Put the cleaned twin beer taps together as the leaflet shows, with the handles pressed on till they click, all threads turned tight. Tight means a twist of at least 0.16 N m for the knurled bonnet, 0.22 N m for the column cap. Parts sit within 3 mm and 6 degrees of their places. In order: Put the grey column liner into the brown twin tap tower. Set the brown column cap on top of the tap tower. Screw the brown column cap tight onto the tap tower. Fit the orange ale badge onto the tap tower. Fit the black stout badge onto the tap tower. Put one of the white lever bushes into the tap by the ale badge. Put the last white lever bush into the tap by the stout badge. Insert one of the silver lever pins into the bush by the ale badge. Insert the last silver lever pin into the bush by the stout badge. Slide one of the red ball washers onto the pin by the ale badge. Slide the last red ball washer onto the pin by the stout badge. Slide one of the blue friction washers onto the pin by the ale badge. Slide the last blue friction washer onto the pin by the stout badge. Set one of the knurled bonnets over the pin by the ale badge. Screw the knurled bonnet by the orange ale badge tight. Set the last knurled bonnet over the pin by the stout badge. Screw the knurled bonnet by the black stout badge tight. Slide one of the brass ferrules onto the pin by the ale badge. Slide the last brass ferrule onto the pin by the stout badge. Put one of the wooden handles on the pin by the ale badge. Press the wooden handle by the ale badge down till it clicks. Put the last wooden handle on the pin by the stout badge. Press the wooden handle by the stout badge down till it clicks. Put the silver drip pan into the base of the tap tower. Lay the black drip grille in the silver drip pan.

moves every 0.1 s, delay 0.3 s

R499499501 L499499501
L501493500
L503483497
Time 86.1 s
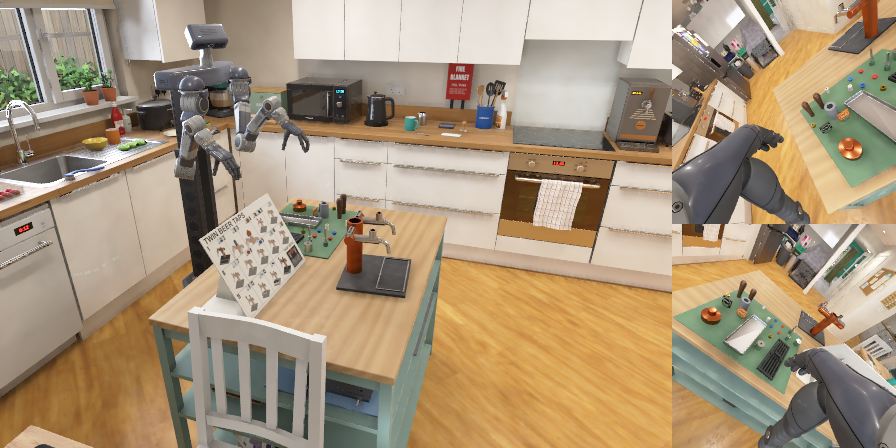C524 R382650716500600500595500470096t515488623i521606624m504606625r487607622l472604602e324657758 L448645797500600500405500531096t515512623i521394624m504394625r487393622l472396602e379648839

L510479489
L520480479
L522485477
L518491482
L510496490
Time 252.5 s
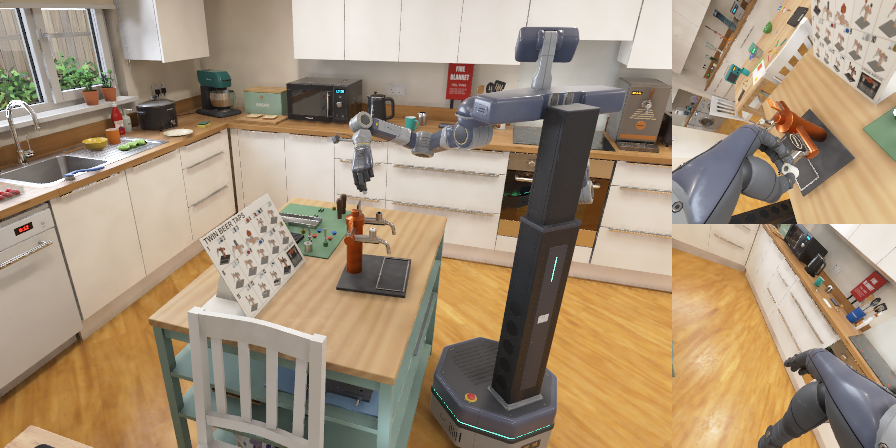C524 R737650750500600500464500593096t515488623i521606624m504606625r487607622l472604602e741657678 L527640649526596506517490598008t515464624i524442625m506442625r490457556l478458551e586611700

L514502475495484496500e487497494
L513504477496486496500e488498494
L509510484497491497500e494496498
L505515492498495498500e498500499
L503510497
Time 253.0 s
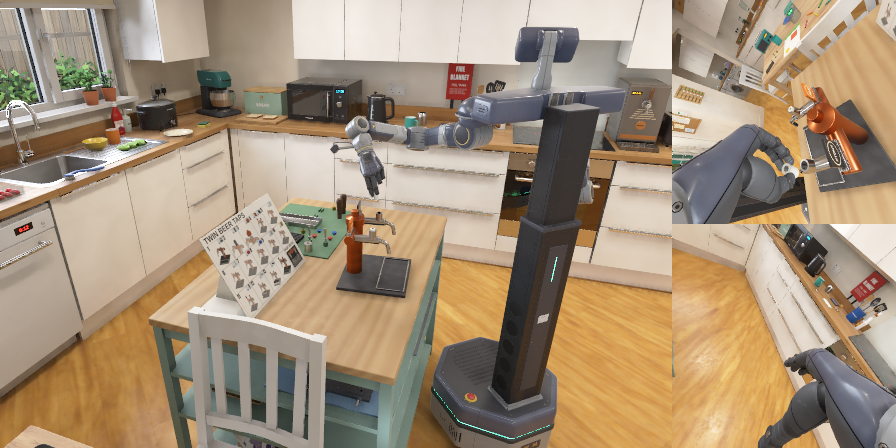C524 R737650750500600500464500593096t515488623i521606624m504606625r487607622l472604602e741657678 L535640635532595507485498599008t515464624i524442625m506442625r490457556l478458551e579607698

L501503499
hold
hold
L500506500499500500500
L499512501498501500500
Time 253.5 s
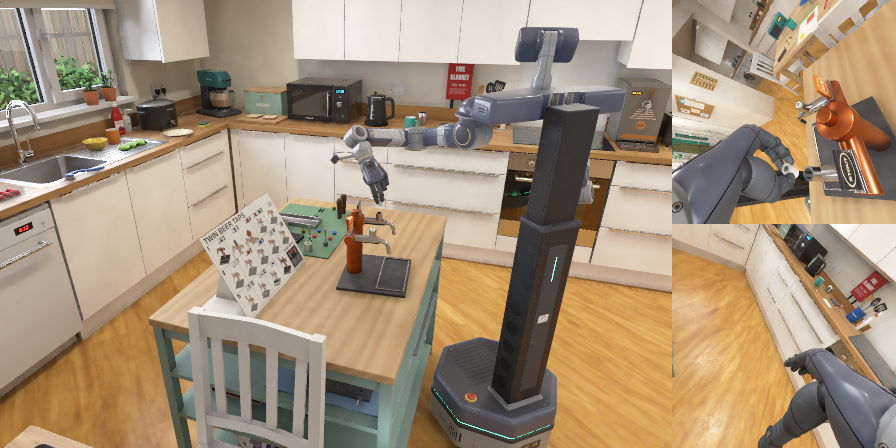C524 R737650750500600500464500593096t515488623i521606624m504606625r487607622l472604602e741657678 L537644632534594507478501598008t515464624i524442625m506442625r490457556l478458551e579607698

L499513501498501500500
L499511501498501501500
L500508500
L501505499500500500500
L500502499
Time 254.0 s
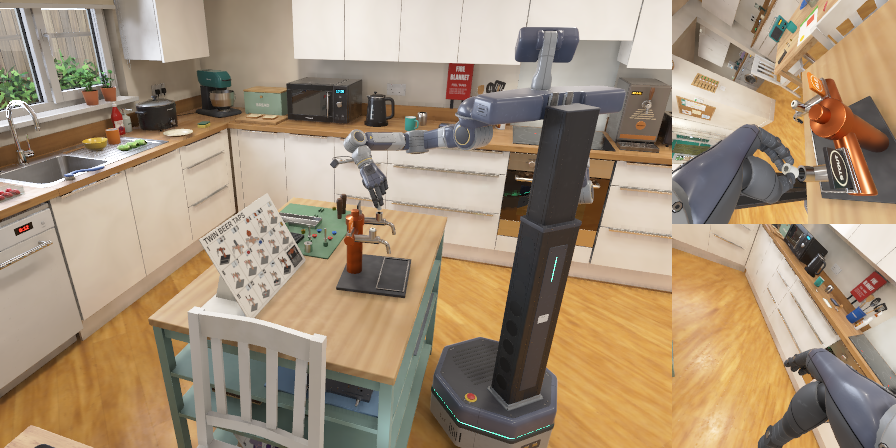C524 R737650750500600500464500593096t515488623i521606624m504606625r487607622l472604602e741657678 L536650633533594503480504598008t515464624i524442625m506442625r490457556l478458551e581611698

L499501499
L499501498
Lt502491497i498508497
L500500498
L500500499
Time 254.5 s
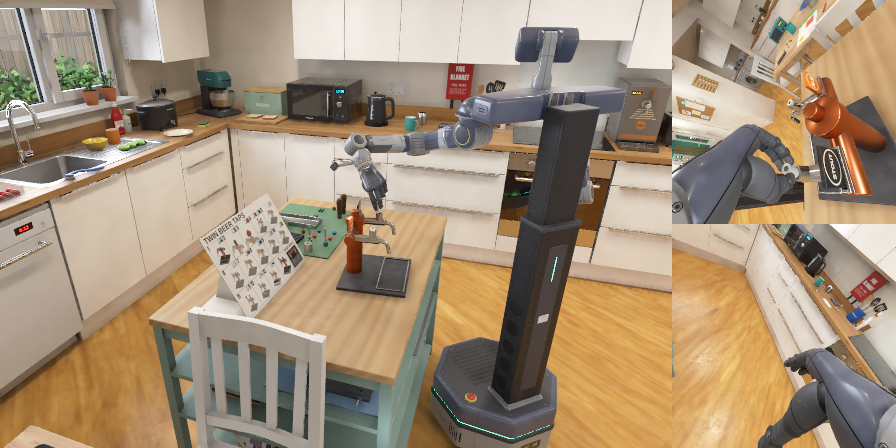C524 R737650750500600500464500593096t515488623i521606624m504606625r487607622l472604602e741657678 L536651633533594503480504598008t515464624i524442625m506442625r490457556l478458551e581612697

L499500500
L499500501
L500500500500500502500
L501500500499500504500
L503500499498500507500e513502506
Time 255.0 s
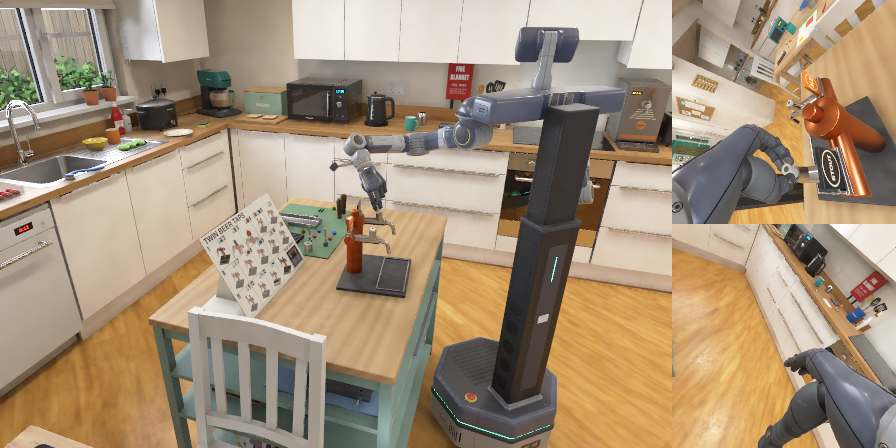C524 R737650750500600500464500593096t515488623i521606624m504606625r487607622l472604602e741657678 L536652633533594503480504598008t515465624i523442625m506442625r490457556l478458551e580612697

L504501498498500511500
L506501499498500513500
L506501501497500514500
L506501501497500514500
L505501500497500513500
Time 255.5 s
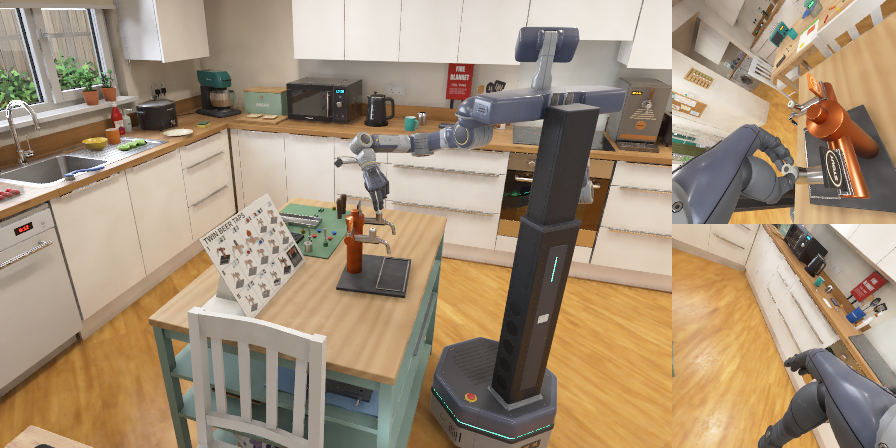C524 R737650750500600500464500593096t515488623i521606624m504606625r487607622l472604602e741657678 L537652633518598500479504598008t515465624i523442625m506442625r490457556l478458551e588615700

L503501499498500508500
hold
hold
L500500499
hold
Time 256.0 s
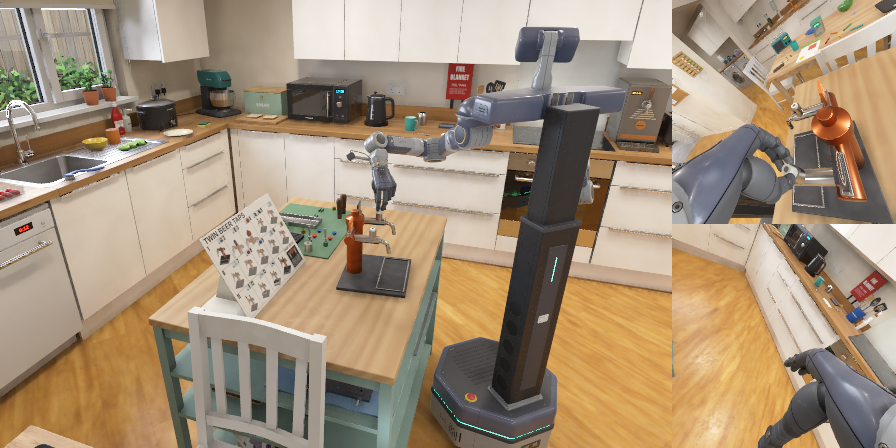C524 R737650750500600500464500593096t515488623i521606624m504606625r487607622l472604602e741657678 L538653633500600496479504598008t515465624i523442625m506442625r490457556l478458551e599620701

hold
L501501499
hold
L500500499
hold
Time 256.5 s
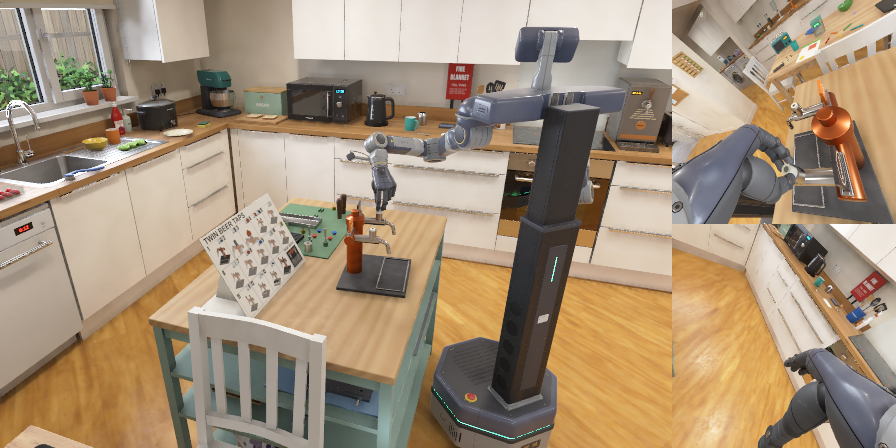C524 R737650750500600500464500593096t515488623i521606624m504606625r487607622l472604602e741657678 L538653633500600496479504598008t515465624i523442625m506442625r490457556l478458551e599620701

hold
L500504499e501498501
L500507499
L501505499
hold
L500500499
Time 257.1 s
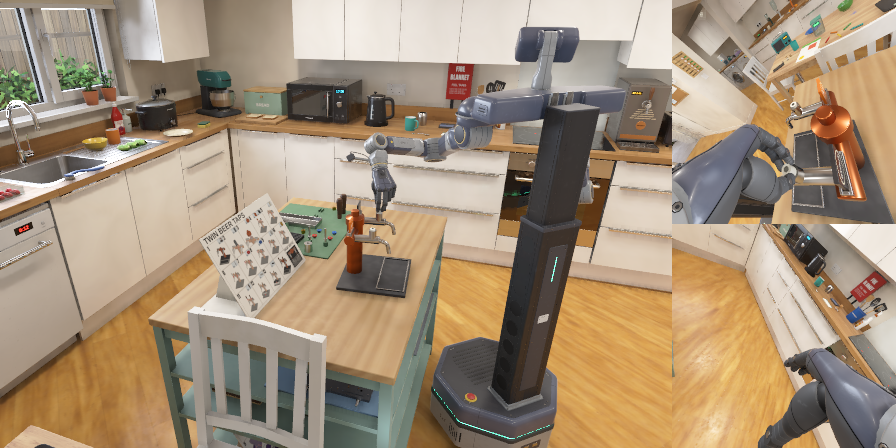C524 R737650750500600500464500593096t515488623i521606624m504606625r487607622l472604602e741657678 L538655633500600496479504598008t515465624i523442625m506442625r490457556l478458551e599620701

hold
Lt501492498i499505498m500502499
Lt500497500i500502500m500501500
Lt500501500i500499500m500499500
Lt500502500i500498500m500498500
Lt500503500i500497500m500497500
Lt500504500i500496500m500495500
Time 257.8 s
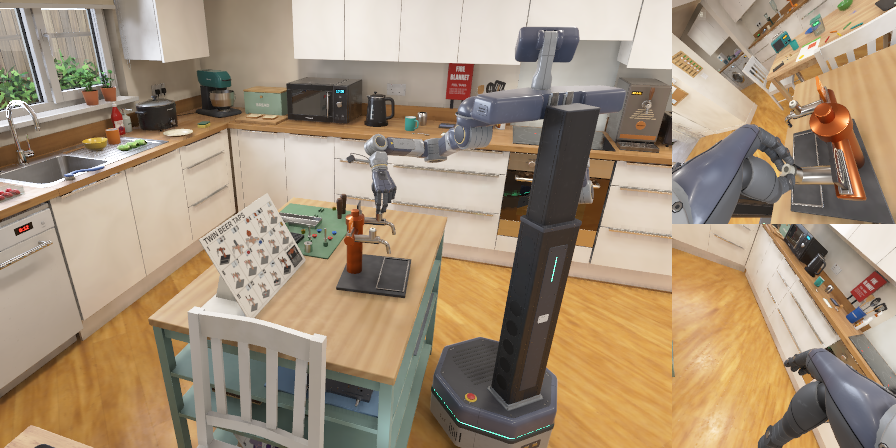C524 R737650750500600500464500593096t515488623i521606624m504606625r487607622l472604602e741657678 L539655633500600496479504598010t514466624i524442625m506442625r490457556l478458551e599620701

Lt501506500i500493500m500493500r500502504l500502504
Ll500501503
Lr500502507l501502506
Lr500500504l500501503
Lr500500503l500500502
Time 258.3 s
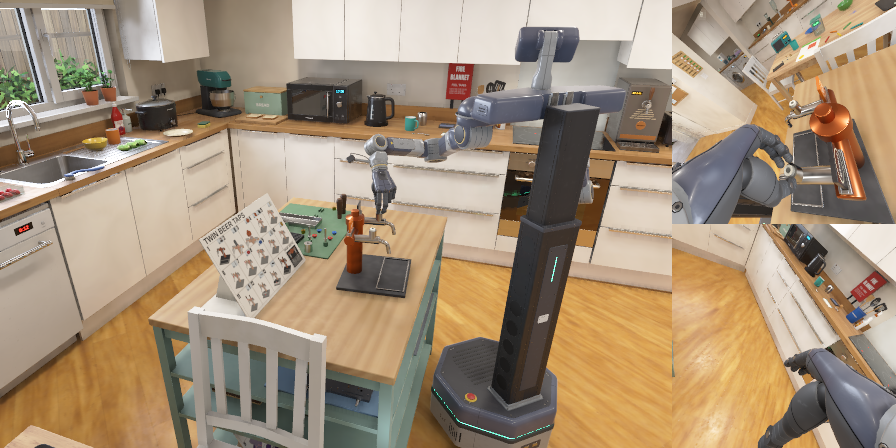C524 R737650750500600500464500593096t515488623i521606624m504606625r487607622l472604602e741657678 L539655633500600496479504598023t515472624i524434625m506434625r490459559l478460553e599620701

Lr500500502l500500502
L500499499r500500502
L500494499r500500502
L500489499r500500502l500500502
L500489499
L501491499r500501501l501500501
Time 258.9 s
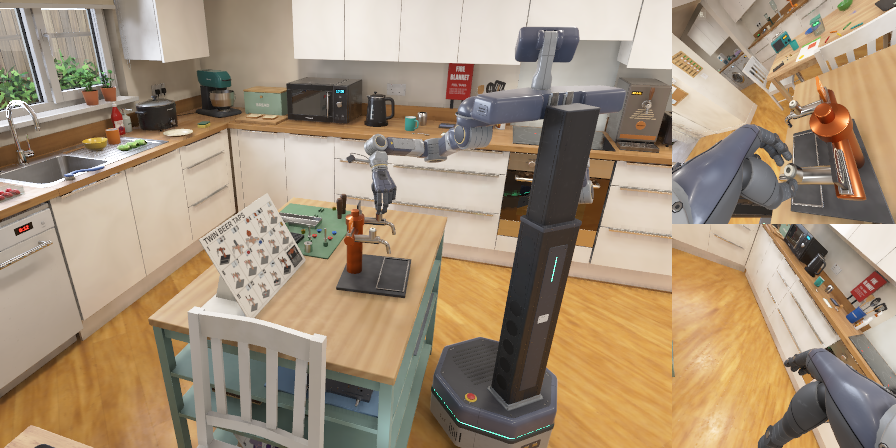C524 R737650750500600500464500593096t515488623i521606624m504606625r487607622l472604602e741657678 L538654633500600496479504598026t515474624i524433625m506433625r490459564l478460558e599620702

L501494499
hold
hold
hold
Lt500501501i500498501
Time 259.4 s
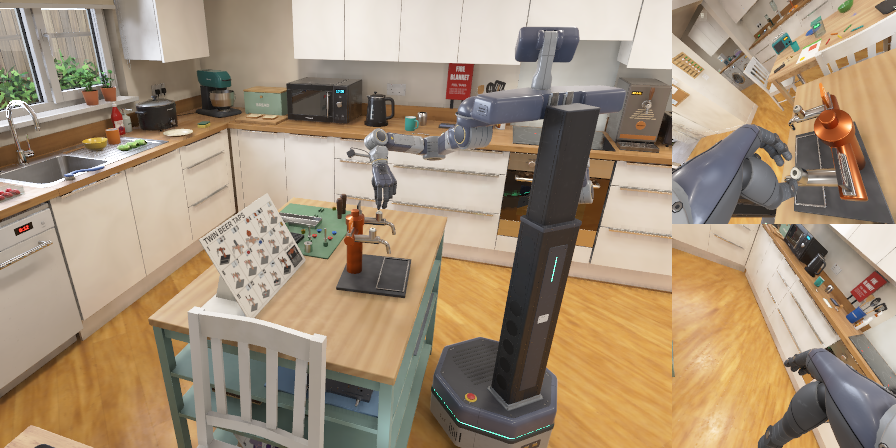C524 R737650750500600500464500593096t515488623i521606624m504606625r487607622l472604602e741657678 L539650633500600496479504598026t515474624i524433625m506433625r490460566l479460559e598618702

Lt500509502i499488503m500507496
Lt500523502i497475502m499518478
Lt500532499i495469499m499521463
Lt500530497i495473496m500513460
Li494485496m501506472
Lm501502489
Lm501501494
hold
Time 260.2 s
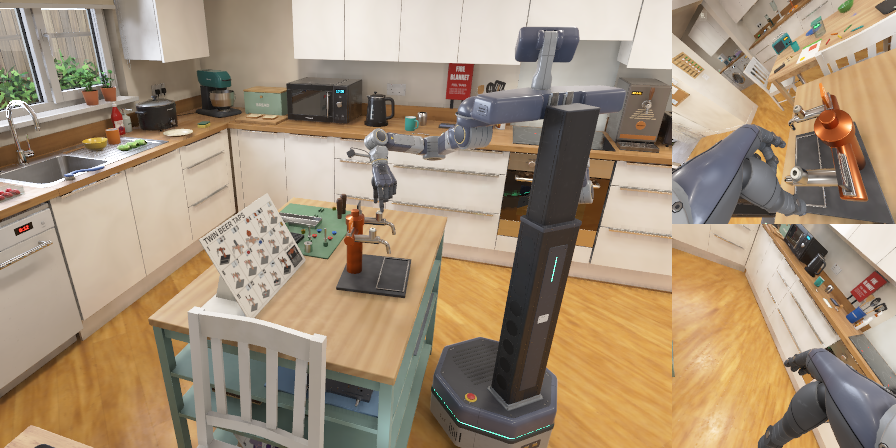C524 R737650750500600500464500593096t515488623i521606624m504606625r487607622l472604602e741657678 L539650633500600496479504598066t515507624i519398625m505455584r490460566l479460559e598618702

L497495500500501500500t500488501i500508501
L493485503500503500500t500484501i500511501
L486479508501508500500t500485501i500512501
L477480514501514499500t500488500i500513500e494485505
L470485518501517499500t500487500i500514500
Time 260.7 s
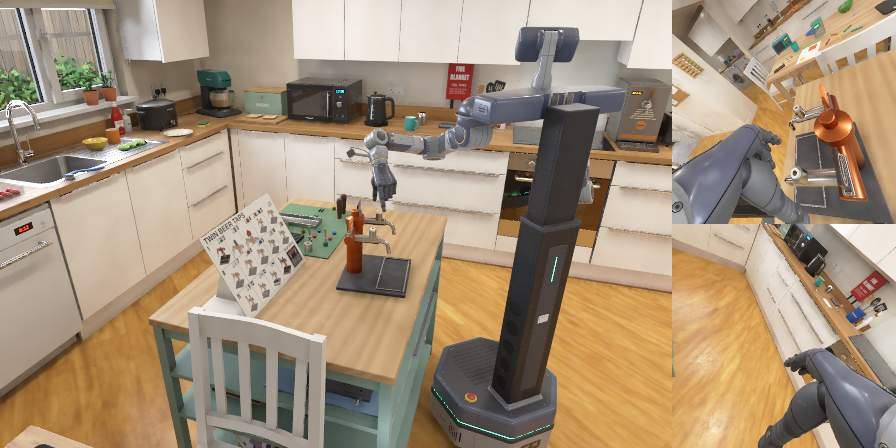C524 R737650750500600500464500593096t515488623i521606624m504606625r487607622l472604602e741657678 L538648634500600495480505598063t515506624i515400625m506456575r490460566l479460559e597617702

L468489520501518500500t500486500i500513500
L468495520501518500500t500488500i500513500
L468502519501518500500t500490500i500512500
L469509518501518500500t500492500i500512500e495498499
L469515519501518500500t500492500i500505500e497500499
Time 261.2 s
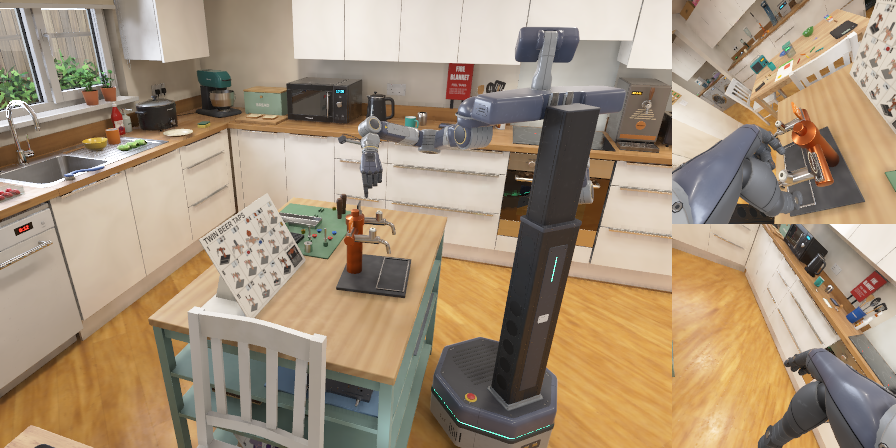C524 R737650750500600500464500593096t515488623i521606624m504606625r487607622l472604602e741657678 L523640643500600497508503600032t515485624i515420625m506456574r490460566l479460559e593611704

L469520520501518500500t500497500i500504500e495504497
L469523519501518500500t500497500i500503500e493507495
L469526519501518500500t500498499i500505499m500500499e492508494
L469529519501517500500t500498500i500502500m499500500e491508493
L469531519501517501500t500496499i500503499e490510491
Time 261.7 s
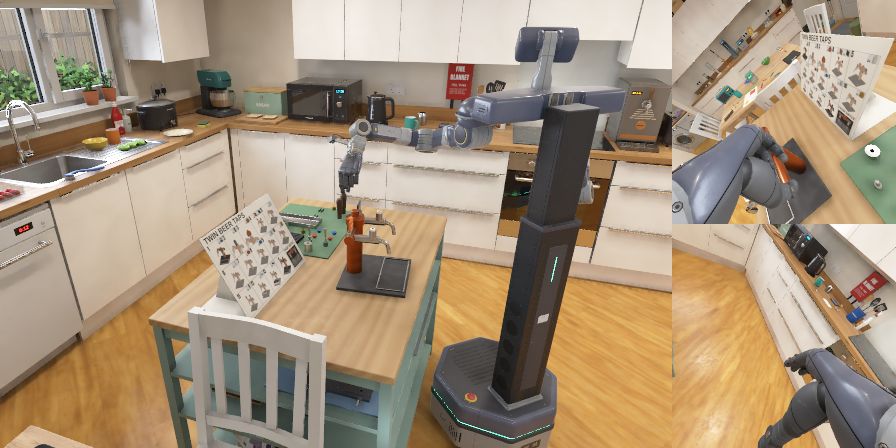C524 R737650750500600500464500593096t515488623i521606624m504606625r487607622l472604602e741657678 L505647654501600498542501591015t515474625i515432625m506456574r490460566l479460559e590612702

L469533519501518501500t500501500i500498500m500500501e488510490
L469534519501518500500t500501500i500499500e485509488
L469534519501518500500e483508486
L469533518501518501500e482507485
L471533517501516501500
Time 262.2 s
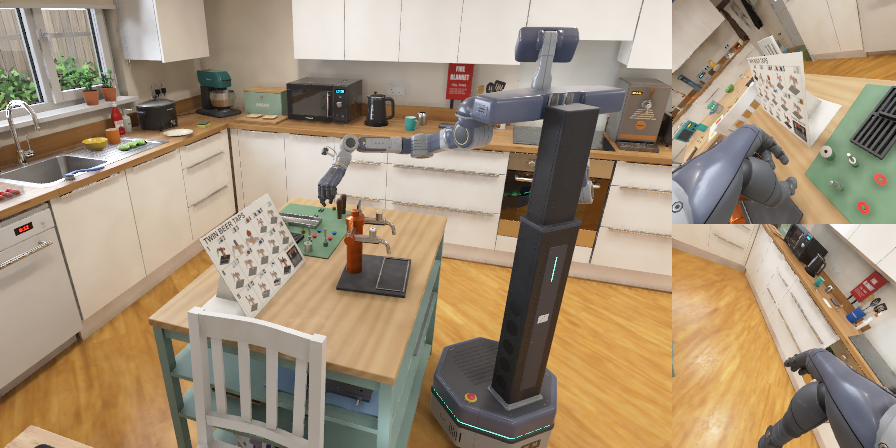C524 R737650750500600500464500593096t515488623i521606624m504606625r487607622l472604602e741657678 L487664666501600499570500571011t515471624i516435625m506456574r490460566l479460559e582616697

L478529514501512501500
L487523507501508501500
L495515502
L500506500
hold
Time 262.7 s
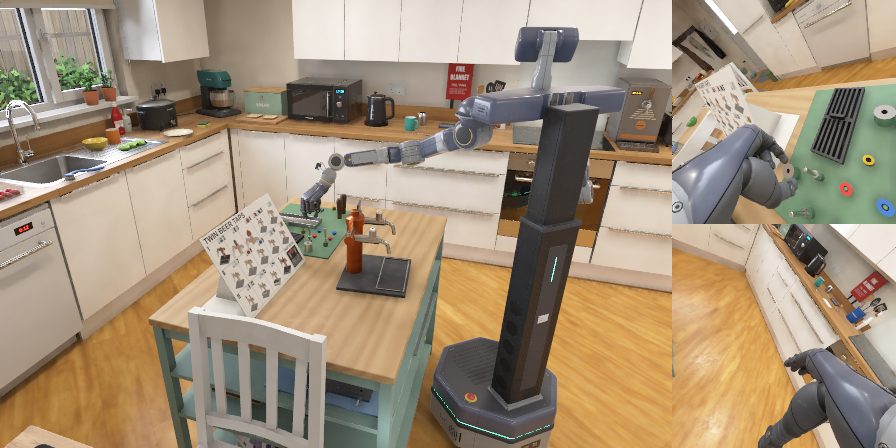C524 R737650750500600500464500593096t515488623i521606624m504606625r487607622l472604602e741657678 L472682675501600500587499549013t515473624i516434625m506456575r490460566l479460559e573620688

hold
hold
hold
L500506500500501500500
L500513500
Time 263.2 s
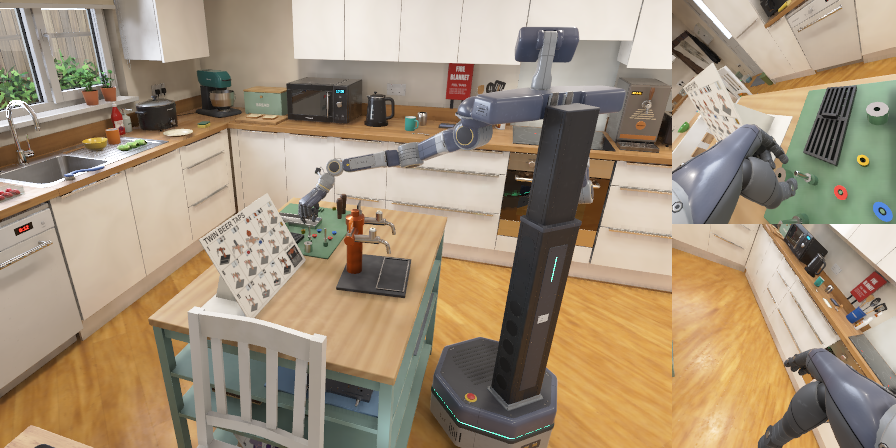C524 R737650750500600500464500593096t515488623i521606624m504606625r487607622l472604602e741657678 L472685675500600500588500548013t515473624i516434625m506456575r490460566l479460559e573621687

L501516499
L501516499
L501514499
L501512499
L501506499
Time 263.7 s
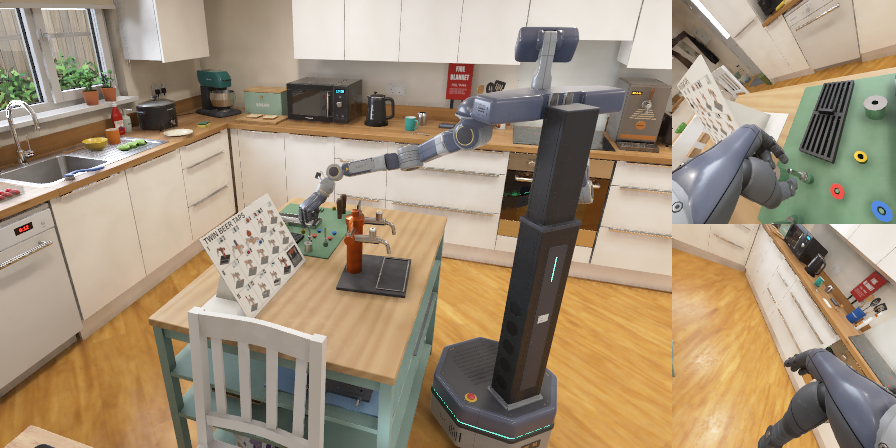C524 R737650750500600500464500593096t515488623i521606624m504606625r487607622l472604602e741657678 L472691676500600500588499547013t515473624i516434625m506456575r490460566l479460559e572624685

L501501499
hold
hold
hold
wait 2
L500498498
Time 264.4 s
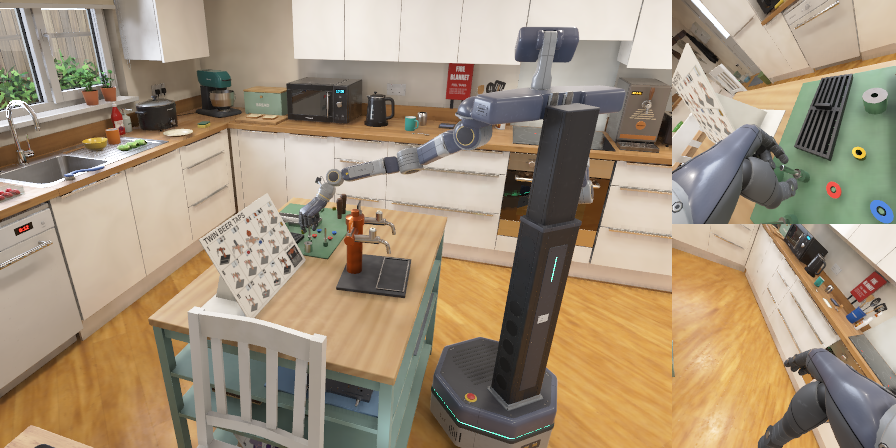C524 R737650750500600500464500593096t515488623i521606624m504606625r487607622l472604602e741657678 L472695676500600500588500547013t515473624i516434625m506456575r490460566l479460559e572625683

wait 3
Lt500496500i500503500
hold
Lt500496500i500503500
Lt500496500i500504500
hold
Lt500497500i500504500
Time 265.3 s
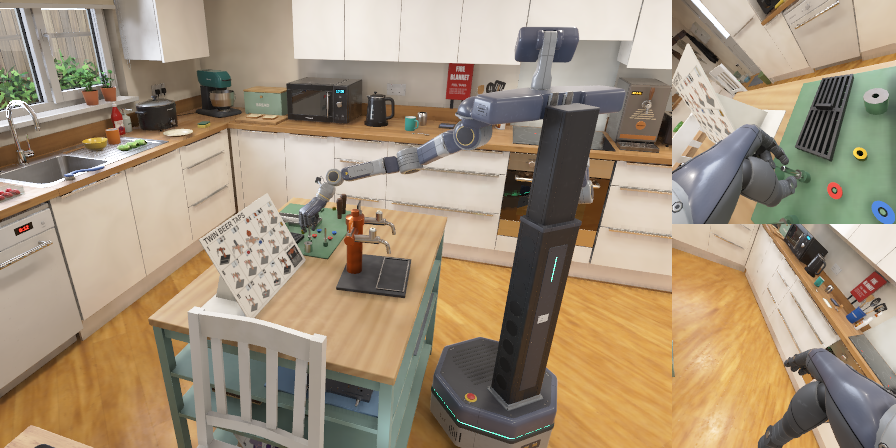C524 R737650750500600500464500593096t515488623i521606624m504606625r487607622l472604602e741657678 L472695675500600500588500547007t515469624i516437625m506456575r490460566l479460559e572625683

Lt500496500i500504500
Li500504500
Lt500496500i501504500
Lt500496500i501504500
Lt500498499i500502499m500500499
Lt500494498i500506498m500500498r500500498l500500499
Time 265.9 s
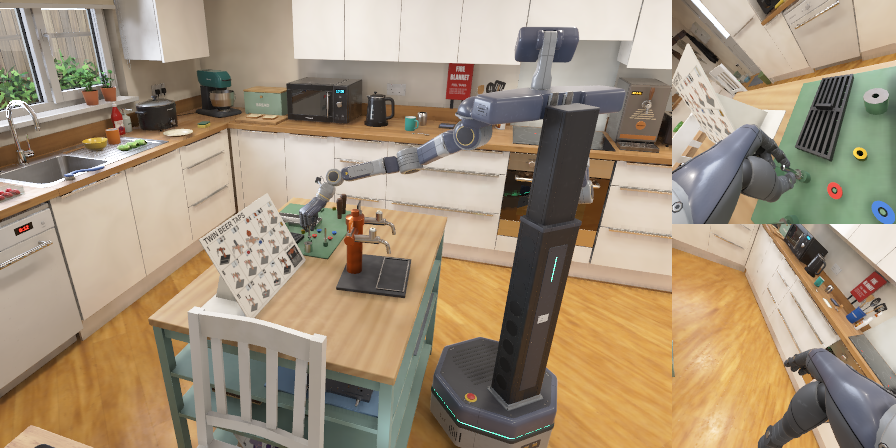C524 R737650750500600500464500593096t515488623i521606624m504606625r487607622l472604602e741657678 L472695675500600500588500547000t515464624i516442625m506456575r490460566l479460559e572625683

Lt501492497i501509497m500500497r500500497l500500497
Lm500500497
Lt501491497m500500497r500500497
Lm500500497r500500497l501499498
Lm500500497l501499498
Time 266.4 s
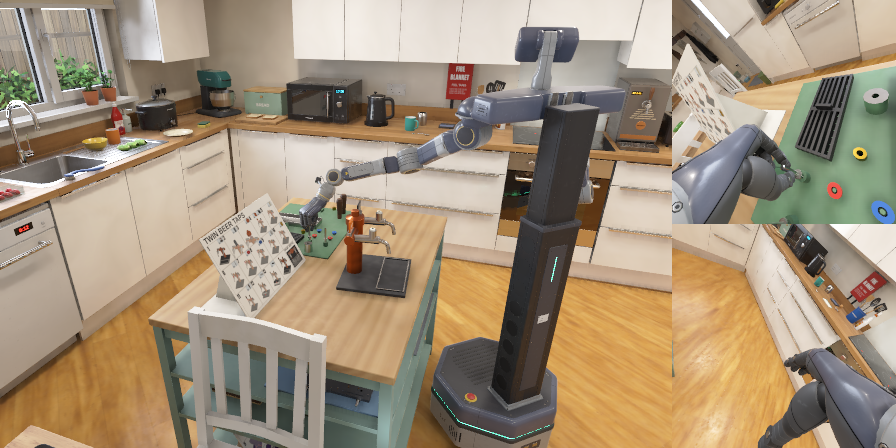C524 R737650750500600500464500593096t515488623i521606624m504606625r487607622l472604602e741657678 L472695675500600500588500547000t515463624i516444625m506456572r490460564l479460557e572625683

Lm500500497r500500497l500499498
L501498500
L501497500m500500497r500499497l500500498
L501491499
L501481499m500500497l500499498e502491509
L503469496500499500500e505487514
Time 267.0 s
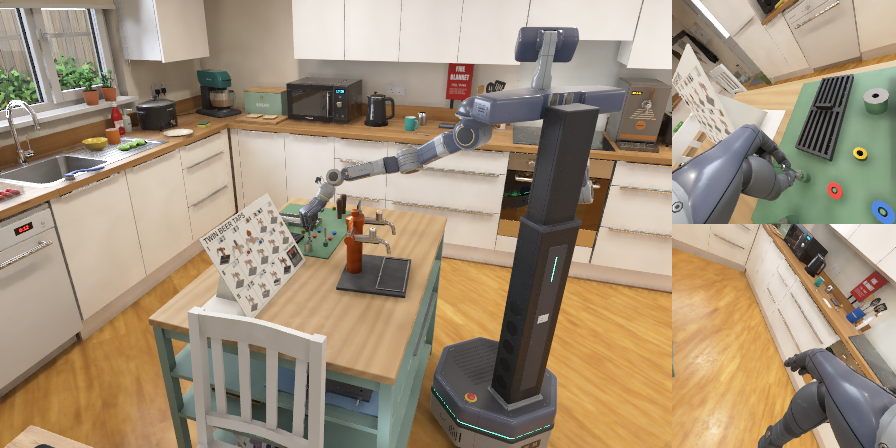C524 R737650750500600500464500593096t515488623i521606624m504606625r487607622l472604602e741657678 L472694676500600500588500547000t515462624i516444625m507456568r490460559l479459554e572625683

L508459490499497500500m500499497r499499499l500499498e508485517
L514455482500494500500e512485518
L519457475500492500500e513487517
L522461470500491500500i502509497r500499499e512488514
L523462469500491500500e509488512
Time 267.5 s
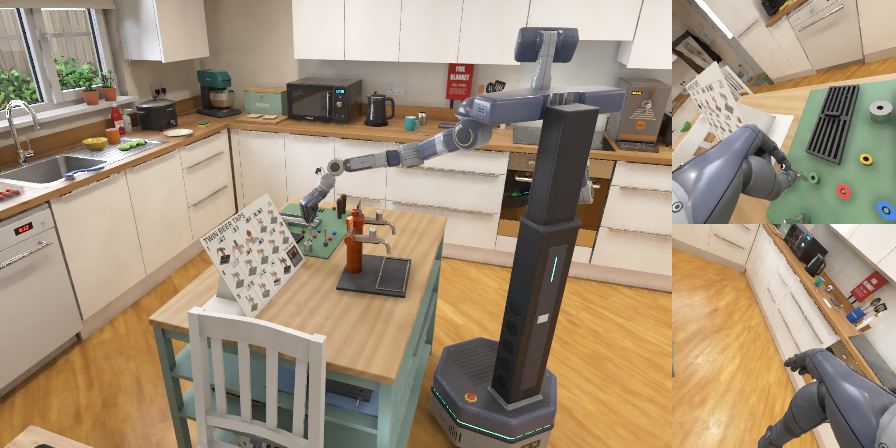C524 R737650750500600500464500593096t515488623i521606624m504606625r487607622l472604602e741657678 L475677671500600500586500551000t515462624i516444626m507455563r490458557l478458551e576618691

L522462469500490499500e506486510
L522463469500490499500e504487508
L522463468500490500500e502486506
L522463468499490500500e500485505
L522463468499490499500
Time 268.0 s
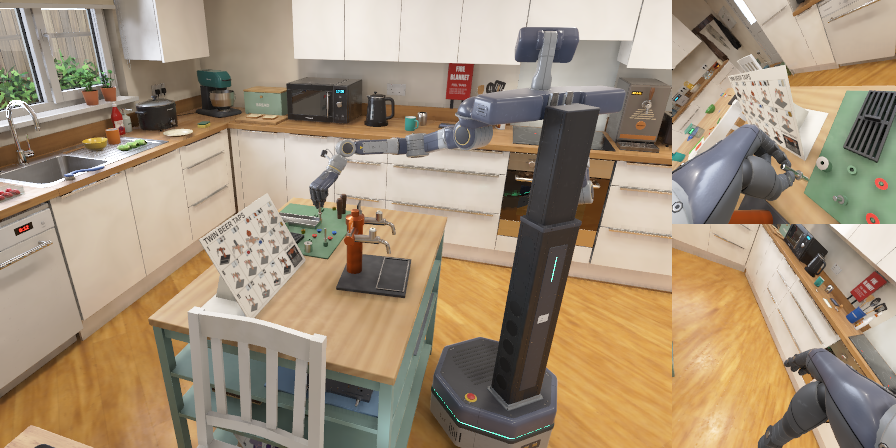C524 R737650750500600500464500593096t515488623i521606624m504606625r487607622l472604602e741657678 L486658657500600501576500564000t515462624i517444626m507455563r490458556l478458551e581611698

L523463469500490499500
L523464468500490500500
L523466466500490500500e492482500
L525469464500489499500
L527472463500488499500
